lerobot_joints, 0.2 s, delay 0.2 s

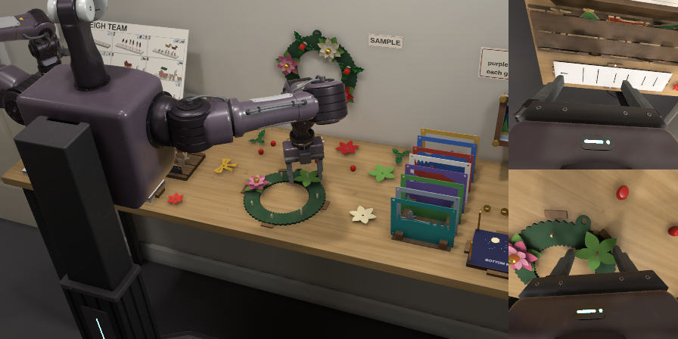R joints 87 56 -112 94 -65 -3 99, 465 -313 23, -1 0 -100, 48 -88 0, 74. L joints -4 115 -3 117 -71 19 120, 373 423 209, 0 0 -100, 0 -100 0, 110. Torso joints 767. Base. Camera -967 -913 1242, 70 38 -60, 39 -91 -11
{"right_j1.pos": 86.7, "right_j2.pos": 56.0, "right_j3.pos": -112.4, "right_j4.pos": 93.8, "right_j5.pos": -65.2, "right_j6.pos": -3.4, "right_j7.pos": 98.9, "right_grip.pos": 67, "left_j1.pos": -4.4, "left_j2.pos": 115.0, "left_j3.pos": -3.3, "left_j4.pos": 117.0, "left_j5.pos": -71.1, "left_j6.pos": 18.5, "left_j7.pos": 120.4, "left_grip.pos": 100, "t1.pos": 766.7, "forward.pos": 0.0, "left.pos": 0.0, "turn_left.pos": 0.0}

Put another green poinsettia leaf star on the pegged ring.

{"right_j1.pos": 86.3, "right_j2.pos": 55.8, "right_j3.pos": -112.4, "right_j4.pos": 93.6, "right_j5.pos": -64.9, "right_j6.pos": -3.5, "right_j7.pos": 98.9, "right_grip.pos": 81, "left_j1.pos": -4.4, "left_j2.pos": 115.0, "left_j3.pos": -3.3, "left_j4.pos": 117.0, "left_j5.pos": -71.1, "left_j6.pos": 18.5, "left_j7.pos": 120.4, "left_grip.pos": 100, "t1.pos": 766.7, "forward.pos": 0.1, "left.pos": 0.0, "turn_left.pos": 0.0}
